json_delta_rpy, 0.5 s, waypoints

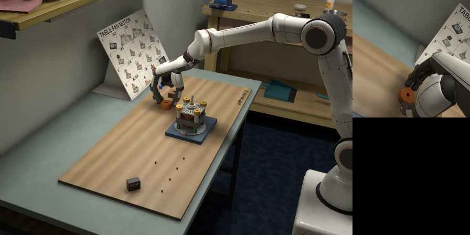R 745 -161 47, 1 0 -100, 100 -5 1, 39, tips 21 36 177, 34 96 179, 9 97 178, -14 57 94, -30 55 84. Base. Camera 213 1103 766, 31 -81 -50, -92 -38 4

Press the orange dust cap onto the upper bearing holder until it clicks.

{"arm": {"position": {"x": 0.0, "y": 0.1, "z": -5.1}, "rotation": {"roll": 0.0, "pitch": -0.1, "yaw": -0.1}, "grip": 0.15, "thumb": {"thumb_x": 0.4, "thumb_y": 5.5, "thumb_z": -0.8}, "index": {"index_x": -0.8, "index_y": -6.9, "index_z": -0.8}, "middle": {"middle_x": -0.5, "middle_y": -5.4, "middle_z": -0.8}, "ring": {"ring_x": -0.1, "ring_y": -0.3, "ring_z": -0.5}, "little": {"little_x": 0.3, "little_y": 0.1, "little_z": 0.3}}, "base": {"forward": 0.0, "left": -0.1, "turn_left": 0.0}}
